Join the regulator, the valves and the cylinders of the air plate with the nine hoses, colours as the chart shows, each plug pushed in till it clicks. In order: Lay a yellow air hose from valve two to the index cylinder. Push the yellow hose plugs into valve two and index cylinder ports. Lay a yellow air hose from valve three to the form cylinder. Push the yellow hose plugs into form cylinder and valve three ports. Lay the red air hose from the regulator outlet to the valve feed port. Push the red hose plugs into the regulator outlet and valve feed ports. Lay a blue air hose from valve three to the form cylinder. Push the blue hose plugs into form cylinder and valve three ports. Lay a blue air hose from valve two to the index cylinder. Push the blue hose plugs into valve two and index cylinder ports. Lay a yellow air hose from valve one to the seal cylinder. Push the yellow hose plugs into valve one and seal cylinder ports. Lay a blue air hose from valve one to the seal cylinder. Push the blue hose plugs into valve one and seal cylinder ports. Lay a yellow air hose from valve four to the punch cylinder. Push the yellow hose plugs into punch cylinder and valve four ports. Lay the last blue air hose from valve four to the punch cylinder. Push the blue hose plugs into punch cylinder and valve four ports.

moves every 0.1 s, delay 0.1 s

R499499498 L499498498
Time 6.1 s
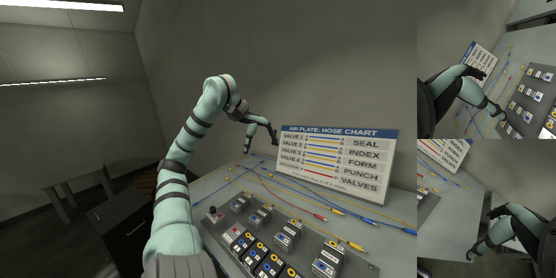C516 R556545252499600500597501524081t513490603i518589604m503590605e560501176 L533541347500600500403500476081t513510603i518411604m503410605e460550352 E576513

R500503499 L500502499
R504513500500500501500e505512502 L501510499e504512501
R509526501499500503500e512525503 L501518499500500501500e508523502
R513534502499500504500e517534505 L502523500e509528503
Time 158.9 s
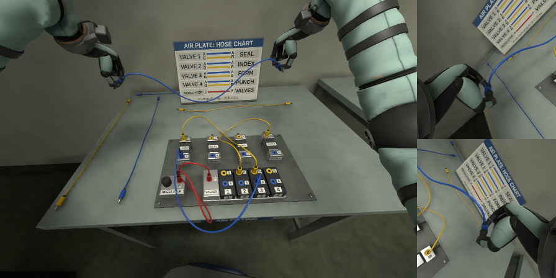C546 R554542361505600494468507594003t516527590i515548592m505538552e580540288 L438542342498600495507496400003t515473590i515452592m505463553e388530285 E509533

B448466548
B450468545
B455472540
B463477534
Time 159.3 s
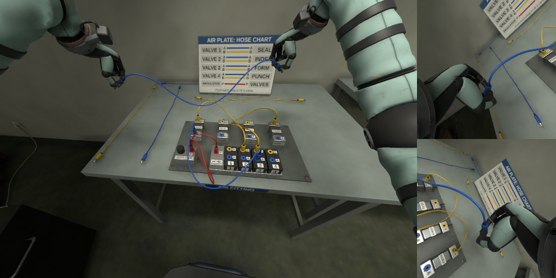C546 R554542362505600494468507594003t516527590i515548592m505538552e579540289 L438542343498600495507495400003t515473590i515452592m505463553e388531285 E509533

B471483526
B481489517
R499500502 B492495508
hold
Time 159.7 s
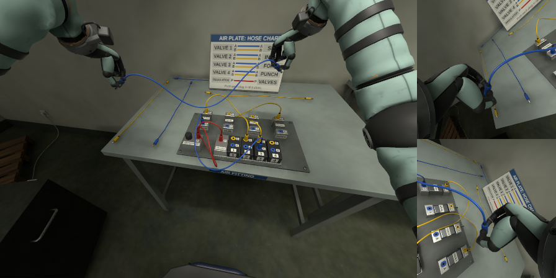C546 R554542362505600494468507594003t516527590i515548592m505538552e578540288 L438542344498600495507496400003t515473590i515452592m505463553e388531283 E509533

hold
hold
hold
hold
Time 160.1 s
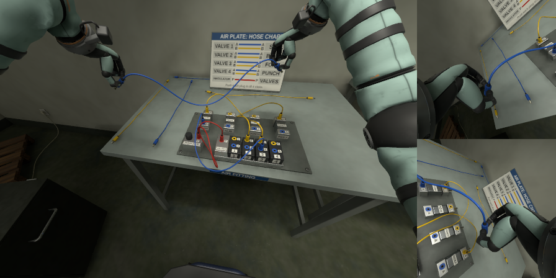C547 R554543361505600494468508594003t516527590i515548592m505538552e579540286 L438543343498600495507495400003t515473590i515452592m505463553e388530279 E509533

hold
hold
hold
hold
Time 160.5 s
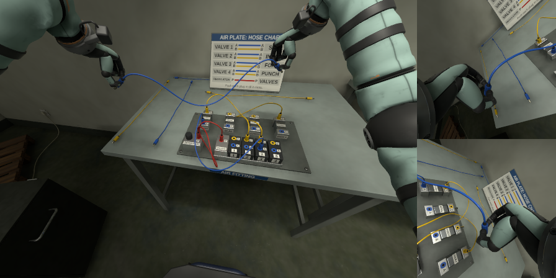C546 R554542362505600494468507594003t516527590i515548592m505538552e579540287 L438542343498600495507495400003t515473590i515452592m505463553e388531280 E509533

hold
hold
hold
hold
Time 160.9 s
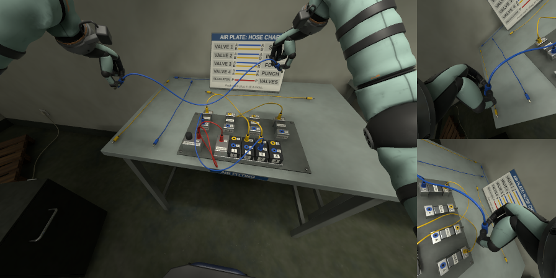C546 R554542361505600494468507594003t516527590i515548592m505538552e579540287 L438542343498600495507495400003t515473590i515452592m505463553e388531280 E509533

R504502496499499504500 L513500497500500497500
R507505493498498508500 L526503495501501493500
R510507490497498512500t499506497m500500501 L537504493501501489500
R512509489496498515500 L545505491501501487500
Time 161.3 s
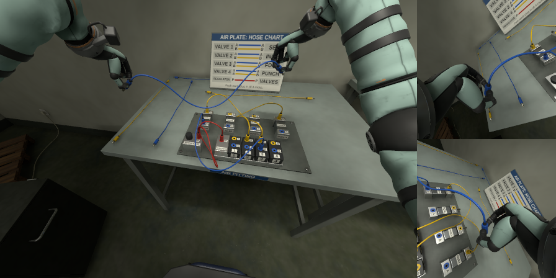C546 R555544360497600492465507594003t516527590i515548592m505538552e581542286 L445544342505600496506496400003t515473590i515452592m505463553e389531281 E509533

R513510488495497517500 L549506490501502485500t500493497
R512510488495496517500 L551507490501502485500t500491496i502509495
R512511488495497517500 L551507491501502485500t500490495i502510494
R512511488495497517500 L550508491501502484500t501488494i502511493e519518519
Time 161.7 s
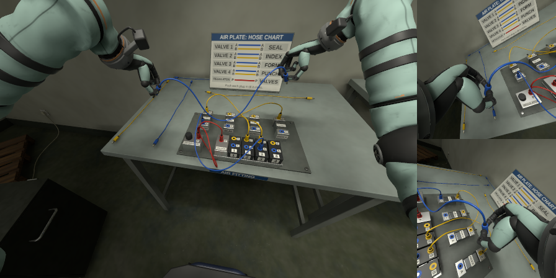C546 R559549355473595484460504592003t514527590i515548592m505538553e588549284 L467547338525597497503496400003t515473590i515452592m505463553e393534287 E509533

R513511487496497517500 L550508490501502484500t501487494i502512492e518521518
R512511487496497517500 L550508490501502484500t502486493i502514491e522520518
R512511488495497517500 L551507490501501485500e524521518
R512513488495497517500 L550508490501501485500
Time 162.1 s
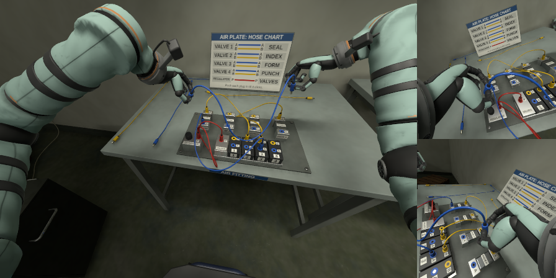C546 R564554350451584477455499590003t514527590i515548592m505538553e594558280 L490551335547588497499497400001t514471590i517452592m505463553e401541294 E509533

R510523489496497515500 L550509491501502484500
R507534491497497512500 L550508491502502484500
R504540495498498507500 L550509491502501485500
R501541497 L549510491501501485500
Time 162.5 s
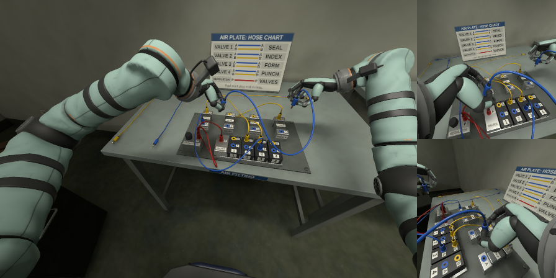C546 R567566346436571470453494588003t514527590i515548592m505538553e597569276 L513555331566575497496499400002t515472590i515452592m505463553e413550301 E509533

R499536498t501507497i501492495 L544518492501502486500
R499530498t501506498i501493496 L536528493501501488500
R499524499 L521537495501500493500
R499518499 L507542497501500497500
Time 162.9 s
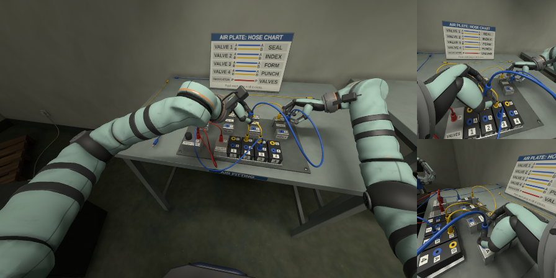C546 R567582346435570470452494588003t514527590i515548592m505538553e596579272 L531565328578562496494501400002t515472590i515452592m505463553e426565303 E509533

R499510498e494505502 L500539499t502489495i503512493
R498502498 L499533499t501493497i502508495
L499526499t501495498i502507496m500499499
L499521499i501507496
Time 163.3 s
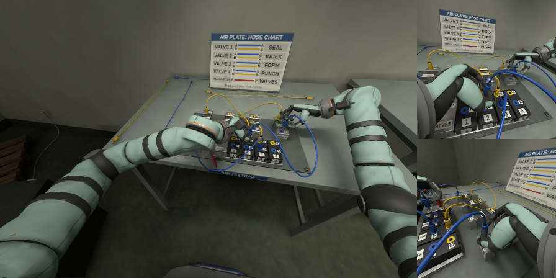C546 R568586346435570470452494588003t514527590i515548592m505538553e595582272 L532581328579561497494502400002t515472590i516452592m505462553e426578299 E509533

R500498499 L499511499
L499503499
hold
hold
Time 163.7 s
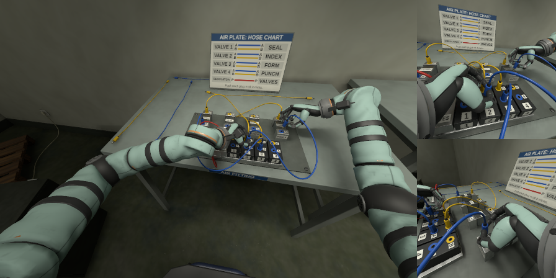C546 R568586346436570470452494588003t514527590i515548592m505538553e595582272 L532586328579561497494502400003t516473590i515452592m505462552e426582297 E509533

hold
hold
hold
R498498499 L498498499
